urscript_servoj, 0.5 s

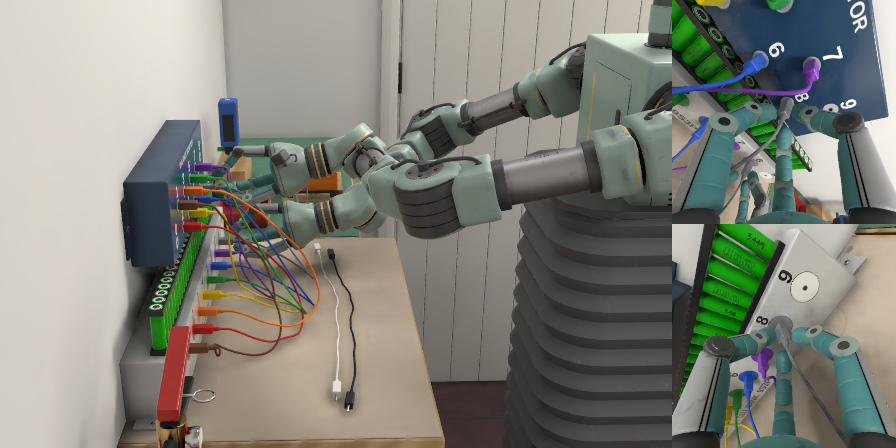R joints 59 36 -87 94 -1 -68 -63, 697 -193 60, 97 0 -24, -24 0 -97, 20, tips 0 -18 147, 16 9 147, -16 9 146. L joints 74 -4 -86 74 25 -94 -65, 711 -101 197, 97 1 -24, 24 1 97, 21, tips 0 18 147, 15 -9 147, -16 -10 147. Torso joints 417. Base. Camera 549 1194 635, -2 -93 -37, -100 2 0
servoj([1.0229, 0.6365, -1.5265, 1.6325, -0.0130, -1.1816, -1.1035]) # right
rq_move(218) # right
set_thumb([0.000, -0.018, 0.147]) # right
set_index([0.016, 0.009, 0.147]) # right
set_middle([-0.016, 0.009, 0.146]) # right
servoj([1.2922, -0.0628, -1.5052, 1.2999, 0.4445, -1.6358, -1.1278]) # left
rq_move(218) # left
set_thumb([0.000, 0.018, 0.147]) # left
set_index([0.015, -0.009, 0.147]) # left
set_middle([-0.016, -0.010, 0.147]) # left
set_torso([0.417])
set_base([0.000, 0.000, 0.0000])

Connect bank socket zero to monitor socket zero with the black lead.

servoj([1.1060, 0.7071, -1.5281, 1.8359, 0.3093, -1.3261, -1.2096]) # right
rq_move(207) # right
set_thumb([0.000, -0.021, 0.147]) # right
set_index([0.019, 0.011, 0.147]) # right
set_middle([-0.019, 0.011, 0.147]) # right
servoj([1.3038, -0.0545, -1.3638, 1.4461, 0.6870, -1.8544, -1.1909]) # left
rq_move(208) # left
set_thumb([0.000, 0.021, 0.147]) # left
set_index([0.018, -0.011, 0.147]) # left
set_middle([-0.018, -0.010, 0.147]) # left
set_torso([0.419])
